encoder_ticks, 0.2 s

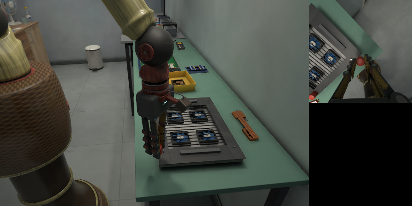R joints 56 26 34 82 -1 38 -168, 372 -501 89, 0 -1 -100, -92 -39 1, 27. Torso joints 311. Camera 164 -875 493, 41 75 -52, 87 -49 -3
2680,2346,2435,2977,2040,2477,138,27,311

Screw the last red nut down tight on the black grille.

2647,2357,2436,2971,2048,2474,107,23,311
